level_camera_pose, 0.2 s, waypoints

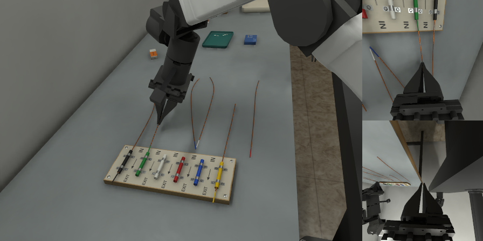R 299 334 642, -29 67 -69, 91 -3 -41, 4. L -86 384 501, -35 93 7, -92 -36 18, 1. Camera 1214, -6 61 79, 100 10 0
R575583410471567431591497459004 L478596375465593507408464518001

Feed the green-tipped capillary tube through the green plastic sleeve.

L478597374465593507408464518000
